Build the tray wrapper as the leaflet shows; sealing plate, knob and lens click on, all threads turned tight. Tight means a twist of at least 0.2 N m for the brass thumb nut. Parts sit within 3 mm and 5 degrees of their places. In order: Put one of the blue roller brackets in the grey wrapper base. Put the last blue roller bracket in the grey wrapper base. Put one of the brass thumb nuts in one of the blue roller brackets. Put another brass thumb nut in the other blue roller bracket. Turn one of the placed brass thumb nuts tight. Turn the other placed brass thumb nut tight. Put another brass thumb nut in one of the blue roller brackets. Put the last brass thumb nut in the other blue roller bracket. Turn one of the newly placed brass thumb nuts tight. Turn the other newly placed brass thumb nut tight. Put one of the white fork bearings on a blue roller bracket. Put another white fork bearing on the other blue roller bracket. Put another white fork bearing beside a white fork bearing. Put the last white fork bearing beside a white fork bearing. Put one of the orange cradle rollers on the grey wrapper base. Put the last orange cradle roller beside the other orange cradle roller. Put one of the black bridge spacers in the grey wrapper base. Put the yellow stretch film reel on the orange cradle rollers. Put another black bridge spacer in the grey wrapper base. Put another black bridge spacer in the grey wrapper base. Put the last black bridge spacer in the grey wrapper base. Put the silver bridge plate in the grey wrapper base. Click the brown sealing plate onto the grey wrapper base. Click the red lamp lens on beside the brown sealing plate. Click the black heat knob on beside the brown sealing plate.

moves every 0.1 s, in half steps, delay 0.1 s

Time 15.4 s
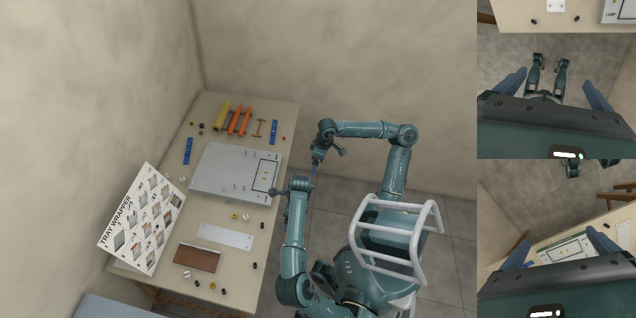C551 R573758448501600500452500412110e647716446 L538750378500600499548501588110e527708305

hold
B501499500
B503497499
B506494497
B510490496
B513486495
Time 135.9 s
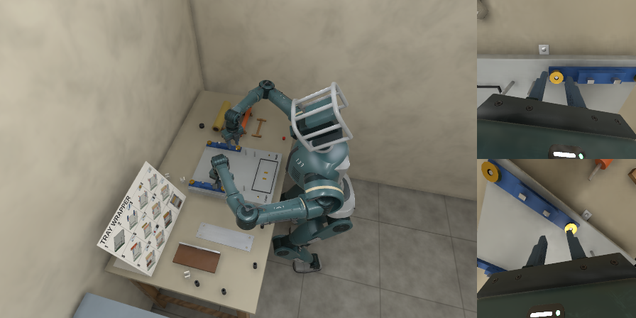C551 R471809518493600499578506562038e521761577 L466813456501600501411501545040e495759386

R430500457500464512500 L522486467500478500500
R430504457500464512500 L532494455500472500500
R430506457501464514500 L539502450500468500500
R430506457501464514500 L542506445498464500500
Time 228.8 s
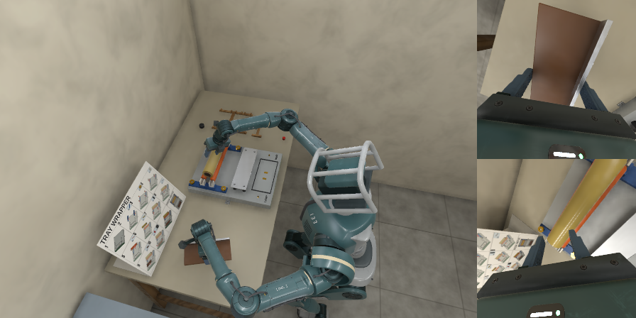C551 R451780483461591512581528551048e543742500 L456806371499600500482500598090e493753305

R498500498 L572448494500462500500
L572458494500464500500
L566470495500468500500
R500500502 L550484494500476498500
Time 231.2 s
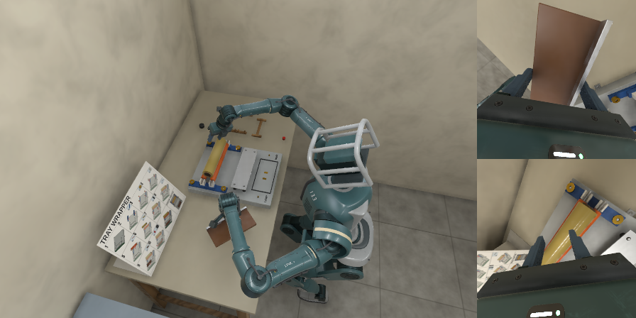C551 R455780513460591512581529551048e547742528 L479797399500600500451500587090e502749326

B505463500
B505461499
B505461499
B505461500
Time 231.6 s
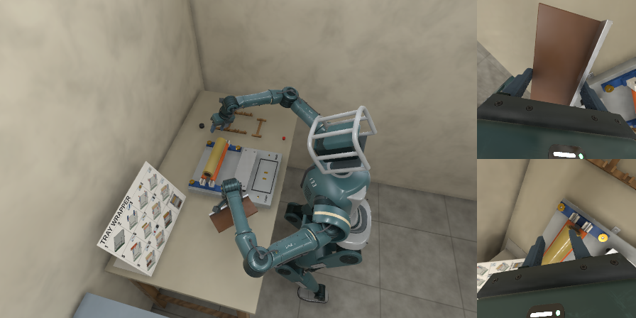C551 R457780528460591512581529551048e550742544 L481797414500600500451500587090e504749343

B505461500
B504460500
B504460500
B505461500
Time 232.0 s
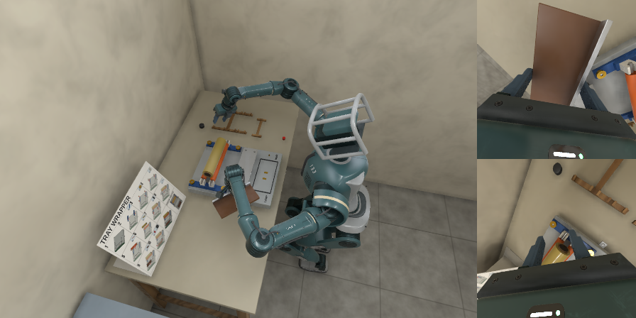C551 R460780547460591512581529551048e552742561 L484797433500600500451500587090e507749359

B505462499
B505463499
B504465500
B504466500
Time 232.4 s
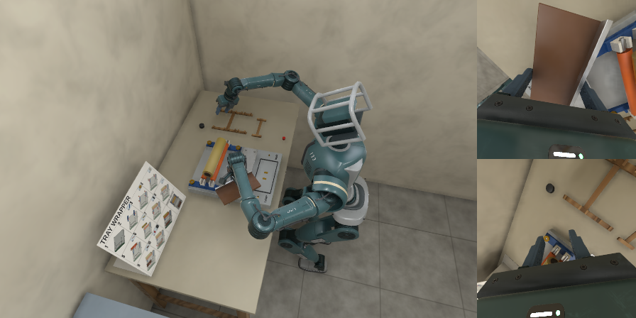C551 R462780563460591512581529551048e555742577 L486797449500600500451500587090e509749376

B504468500
B504470500
B503473500
B503475499
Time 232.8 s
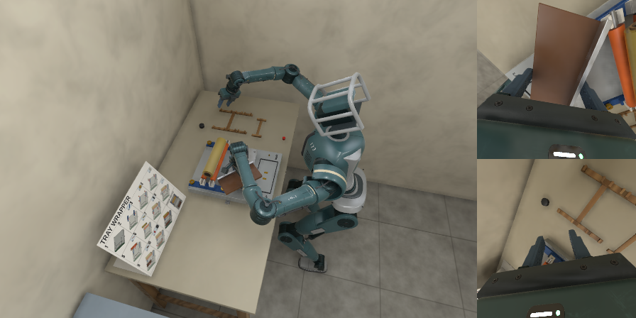C551 R464780575460591512581529551048e557742590 L488797461500600500451500587090e511749389

B502478499
B502481500
B502483500
B502486500
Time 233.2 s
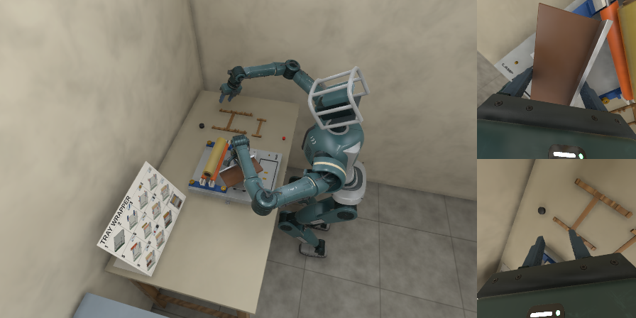C551 R466780584460591512581529551048e558742599 L489797469500600500451500587090e512749397

B501490500
B501493500
hold
hold
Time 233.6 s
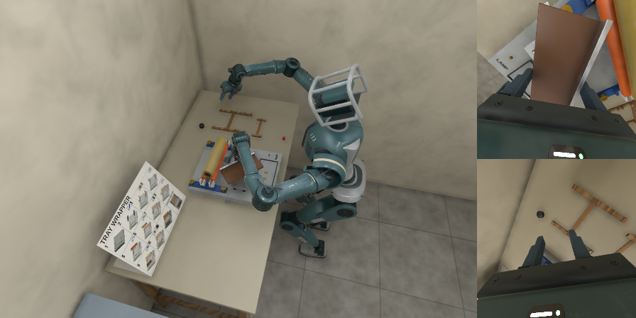C551 R466780586460591512581529551048e559742602 L490797472500600500451500587090e512749401

hold
hold
hold
L504492501500496500500
L513488502500492500500
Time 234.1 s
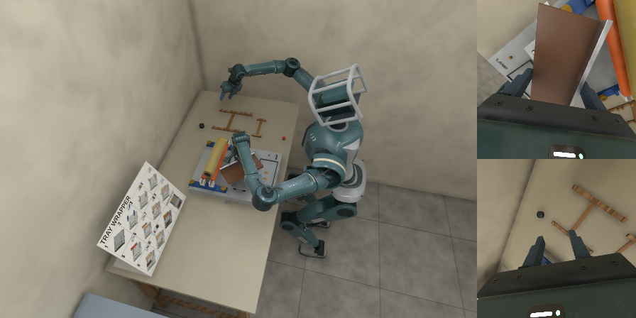C551 R466780586460591512581529551048e559742602 L490797472500600500451500587090e512749400

L525482505500484500500
L538478507500476500500
L551482510500470500500
L560492513500466500500
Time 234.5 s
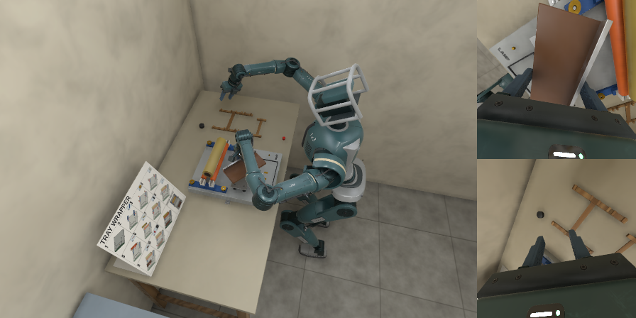C551 R466780586460591512581529551048e559742602 L497793473500600499436500577090e513746400

L562510512502464500500
L559522511502464500500
L553534510502464498500
L547542509500464498500e496502509
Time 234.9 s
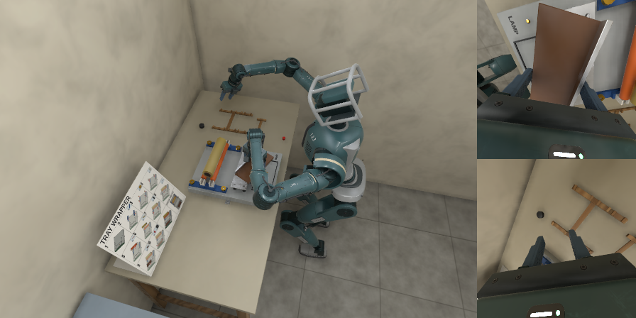C551 R466780586460591512581529551048e559742602 L510798476500600500418500557090e513746400

L540548508500464500500e496502509
L536548507500464500500
L530544506500470500500
L523536504500476500500
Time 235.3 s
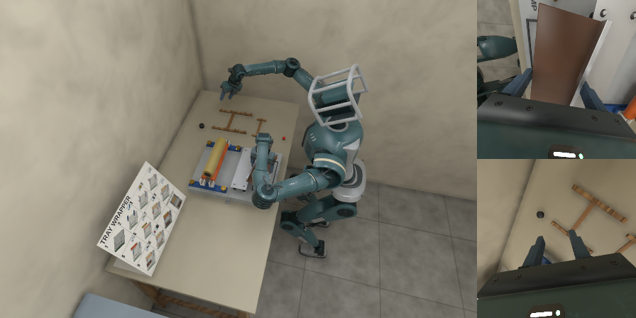C551 R466780586460591512581529551048e559743602 L517807477500600500407500537090e512748403

L515522503502484500500
L508512500500490500500
L502504500500496500500
hold
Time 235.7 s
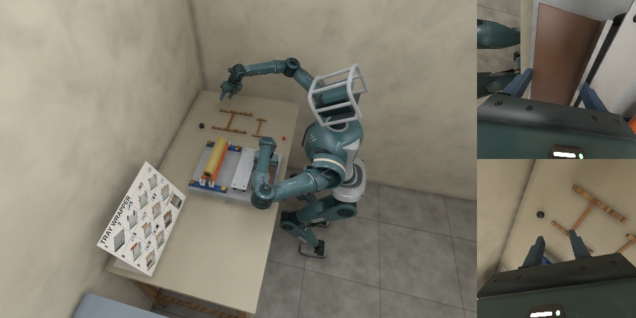C551 R466780586460591512581529551048e559743602 L520812477500600500404500526090e511749403

L500496500
hold
hold
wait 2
L498508502498500500500
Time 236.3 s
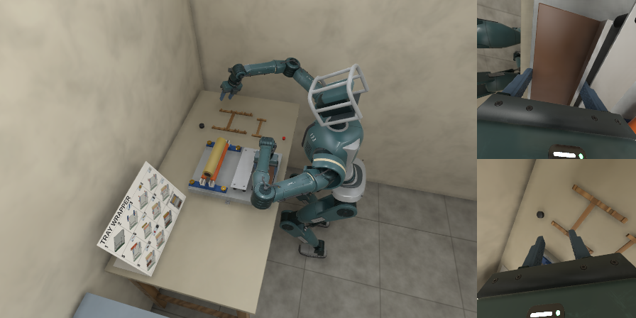C551 R466780586460591512581529551048e559743602 L520812477500600500404500527090e511749403

L498518502
L500522502498500500500
L500518500
L500514500
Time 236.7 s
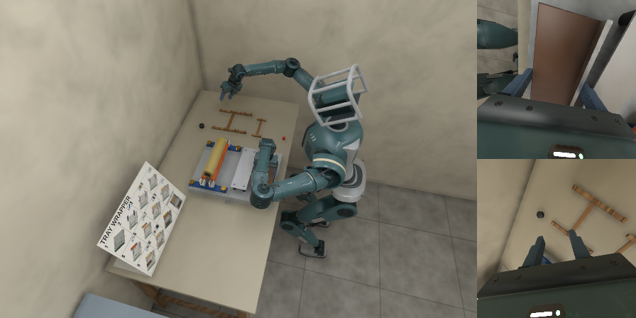C551 R466780586460591512581529551048e559743602 L520817478500600499404500527090e510751405

L500514500
L500518500
L502520500
L500526500
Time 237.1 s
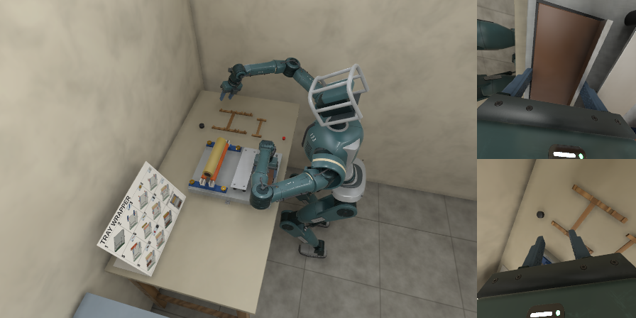C551 R466780586460591512581529551048e559742602 L520819478500600498404500527090e509753405

L500536500
L500538500
L500536500
hold
